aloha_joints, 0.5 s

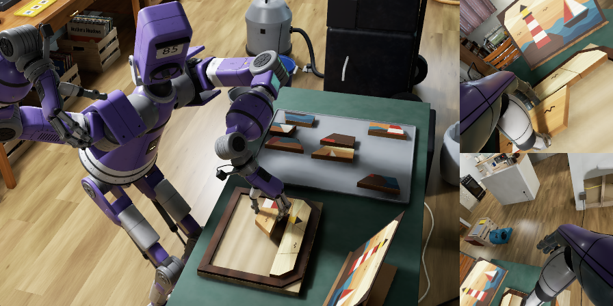R joints 70 123 17 88 117 -96 96, 326 -423 503, 62 53 -57, 40 -85 -35, 96, tips 15 -12 123, 21 106 124, 4 106 125, -13 107 122. L joints 143 3 -109 95 72 -81 108, 537 -76 72, 2 1 -100, -97 -25 -2, 49, tips 15 -14 124, 24 -78 125, 6 -78 125, -10 -42 56. Torso joints 352. Base. Camera 1183 -1070 1151, -49 64 -59, 81 59 -4
[2.491, 0.059, -1.909, 1.653, 1.265, -1.412, 1.885, 0.51, 0.015, -0.014, 0.124, 0.024, -0.078, 0.125, 0.006, -0.078, 0.125, -0.010, -0.042, 0.056, 1.224, 2.142, 0.290, 1.541, 2.048, -1.676, 1.681, 1.00, 0.015, -0.012, 0.123, 0.021, 0.106, 0.124, 0.004, 0.106, 0.125, -0.013, 0.107, 0.122, 0.352, 0.000, 0.000, 0.000]

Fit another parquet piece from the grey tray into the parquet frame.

[2.493, 0.062, -1.908, 1.658, 1.265, -1.413, 1.887, 0.36, 0.016, -0.037, 0.120, 0.023, -0.067, 0.124, 0.006, -0.067, 0.123, -0.010, -0.042, 0.056, 1.226, 2.144, 0.292, 1.544, 2.049, -1.676, 1.684, 1.00, 0.015, -0.012, 0.123, 0.021, 0.106, 0.124, 0.004, 0.106, 0.125, -0.013, 0.107, 0.122, 0.352, 0.004, -0.054, 0.067]
